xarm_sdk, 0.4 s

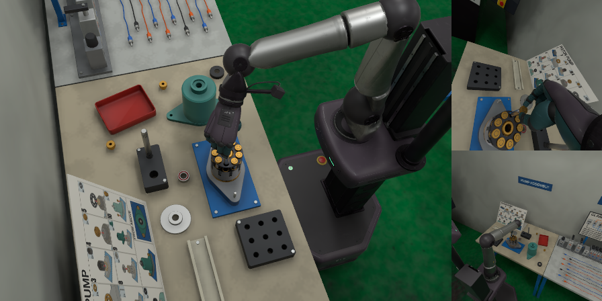R 493 71 1062, 0 1 -100, 54 84 1, 6, tips 15 32 124, 16 60 125, 7 45 63, -10 43 56, -22 41 51. Base. Camera 686 576 2022, -17 -46 -87, -96 28 4
arm.set_servo_cartesian([493.2, 71.0, 1061.6, 179.5, -0.1, 147.3])
arm.set_gripper_position(49)
arm.move_thumb(15.2, 32.2, 124.1)
arm.move_index(15.5, 60.1, 125.2)
arm.move_middle(6.9, 45.3, 63.0)
arm.move_ring(-10.0, 42.8, 56.0)
arm.move_little(-21.8, 41.5, 51.1)
base.move(0.0, 0.0, 0.0)

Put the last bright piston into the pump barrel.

arm.set_servo_cartesian([493.3, 71.5, 1054.1, 180.1, 0.1, 147.2])
arm.set_gripper_position(0)
arm.move_thumb(16.1, 43.7, 121.1)
arm.move_index(17.0, 49.2, 121.5)
arm.move_middle(6.9, 45.4, 63.1)
arm.move_ring(-10.1, 43.1, 55.8)
arm.move_little(-21.4, 41.5, 51.0)
base.move(0.0, 0.1, 0.0)
